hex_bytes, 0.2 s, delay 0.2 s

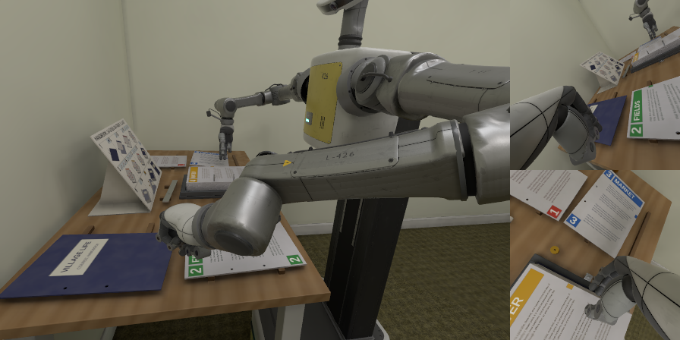R -137 317 1168, 5 76 -65, -5 65 76, 27, tips 15 31 134, 25 75 136, 7 74 136, -11 43 71. L -124 308 413, -28 93 25, 69 37 -62, 0, tips 22 -47 87, 19 -51 134, 6 -47 80, -11 -43 72. Base. Camera 1180, 2 31 95, 100 -6 0

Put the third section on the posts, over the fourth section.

7FF7A881B82080A81AC7C8008008008007DD800800800800800800800800800800800800800FFF800800800800800800800800800800800800800800800
